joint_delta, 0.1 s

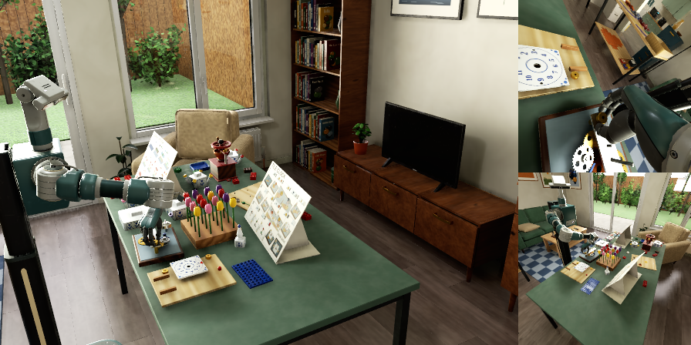R joints 79 23 -107 99 99 -100 -143, 379 -67 838, -1 1 -100, -76 -65 0, 21, tips 14 29 124, 24 64 125, 6 64 124, -10 41 59, -22 40 54. Torso joints 705. Base. Camera 90 -1713 1787, 39 84 -38, 90 -43 -4

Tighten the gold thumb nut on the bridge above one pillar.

R507485486520459481437494t501507499i500497500m501498500r500499505l501499505 B500500500
